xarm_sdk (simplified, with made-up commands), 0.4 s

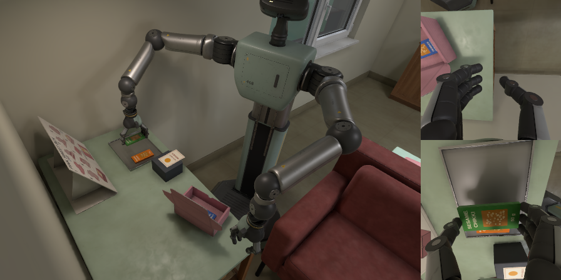R 431 -532 877, 1 0 -100, -96 28 -1, 104, tips 0 -64 146, 23 58 146, 0 58 147, -23 58 147. L 652 241 942, 2 -8 -100, 38 92 -7, 31, tips 0 25 145, 23 -24 146, 0 -24 146, -23 -23 147. Base. Camera 1141 348 1824, -65 -38 -65, -55 83 7
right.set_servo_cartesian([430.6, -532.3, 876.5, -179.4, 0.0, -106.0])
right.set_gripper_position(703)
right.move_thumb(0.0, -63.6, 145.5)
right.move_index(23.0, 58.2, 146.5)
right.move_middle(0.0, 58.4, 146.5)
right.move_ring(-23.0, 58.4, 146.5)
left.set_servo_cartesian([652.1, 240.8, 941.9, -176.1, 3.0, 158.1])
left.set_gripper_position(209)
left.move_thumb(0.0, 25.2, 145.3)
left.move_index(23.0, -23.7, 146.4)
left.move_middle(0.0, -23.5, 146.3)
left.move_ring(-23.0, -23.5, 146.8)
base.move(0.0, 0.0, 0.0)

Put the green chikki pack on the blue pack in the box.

right.set_servo_cartesian([457.4, -439.4, 904.7, -179.8, 0.3, -122.7])
right.set_gripper_position(604)
right.move_thumb(0.0, -50.8, 147.2)
right.move_index(23.0, 50.7, 147.4)
right.move_middle(0.0, 50.9, 147.4)
right.move_ring(-23.0, 50.9, 147.5)
left.set_servo_cartesian([652.7, 241.1, 941.2, -176.0, 3.0, 158.1])
left.set_gripper_position(213)
left.move_thumb(0.0, 25.1, 145.4)
left.move_index(23.0, -24.2, 146.8)
left.move_middle(0.0, -23.8, 146.4)
left.move_ring(-23.0, -23.6, 146.9)
base.move(-0.1, 0.0, 0.0)
